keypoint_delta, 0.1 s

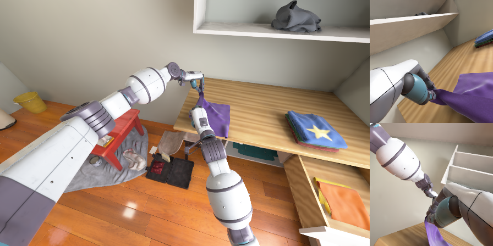R 38 445 496, -22 53 82, -4 -85 53, 0, tips 21 49 153, 29 62 155, 5 60 154. L 106 442 745, 38 90 19, -77 43 -47, 0, tips 21 -49 153, 30 -64 155, 6 -61 154. Base. Head 0 46. Camera 1354, 0 72 69, 100 0 0

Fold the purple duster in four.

R488504496500500501500500501t504531487i500479491m502490495 L488503497t505470487i498523490m501509495 B500500500 E500500
